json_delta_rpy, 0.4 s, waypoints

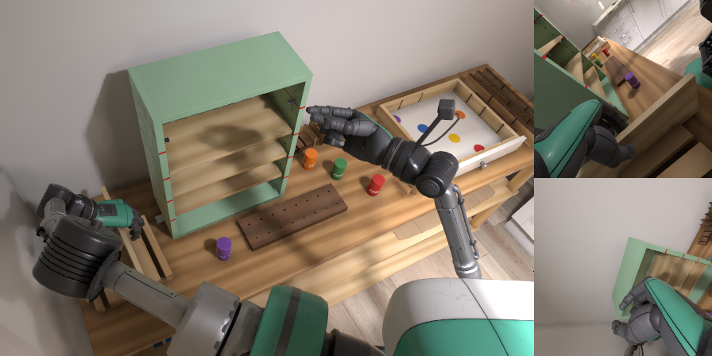R 399 261 597, -26 94 21, 83 32 -45, 9, tips 16 29 125, 15 64 125, 6 43 74, -10 40 66, -22 39 59. L 257 628 143, 0 -1 -100, -65 76 0, 26, tips 15 -26 125, 21 -67 125, 4 -67 125, -13 -67 121, -28 -69 109. Base. Camera -130 236 1126, 57 10 -81, 30 -95 10

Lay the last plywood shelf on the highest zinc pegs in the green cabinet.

{"right": {"position": {"x": -0.8, "y": -0.4, "z": 0.4}, "rotation": {"roll": -0.5, "pitch": 0.0, "yaw": -0.1}, "grip": 0.11, "thumb": {"thumb_x": 0.1, "thumb_y": 0.1, "thumb_z": 0.2}, "index": {"index_x": -0.1, "index_y": -0.5, "index_z": -0.1}, "middle": {"middle_x": -0.1, "middle_y": 0.1, "middle_z": 0.2}, "ring": {"ring_x": 0.0, "ring_y": 0.0, "ring_z": 0.2}, "little": {"little_x": 0.3, "little_y": 0.0, "little_z": 0.0}}, "left": {"position": {"x": 0.6, "y": 0.9, "z": -21.1}, "rotation": {"roll": -0.2, "pitch": 0.6, "yaw": 0.5}, "thumb": {"thumb_x": 0.1, "thumb_y": 0.9, "thumb_z": -0.5}, "index": {"index_x": -0.7, "index_y": -0.6, "index_z": 0.1}, "middle": {"middle_x": 0.0, "middle_y": 0.8, "middle_z": 0.0}, "little": {"little_x": 0.0, "little_y": -0.1, "little_z": 0.0}}, "base": {"forward": 0.0, "left": -0.1, "turn_left": 0.0}}
